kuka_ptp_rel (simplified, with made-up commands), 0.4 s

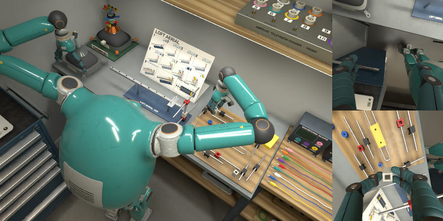R joints 89 87 -68 114 102 -88 -104, 418 -315 198, -1 1 -100, -88 48 1, 16, tips 0 -17 145, 12 16 147, -12 16 146. L joints 93 130 -51 135 -50 100 -55, 215 377 334, 0 0 -100, 0 -100 0, 126, tips 0 75 145, 12 -74 147, -12 -74 147. Torso joints 465. Base. Camera -432 -409 1186, 57 24 -78, 46 -89 6

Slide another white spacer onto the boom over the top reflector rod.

R: PTP_REL {A1 7.97, A2 -11.59, A3 2.31, A4 0.22, A5 3.19, A6 -6.43, A7 2.15}
R: GRIP(0.8)
R: SET_index({index_x 0.0, index_y 1.0, index_z 0.2})
R: SET_middle({middle_x 0.0, middle_y 1.0, middle_z 0.9})
L: PTP_REL {A1 -0.31, A2 -0.20, A3 -0.42, A4 0.10, A5 -0.31, A6 -0.28, A7 -0.02}
SET_torso({t1 1.6})
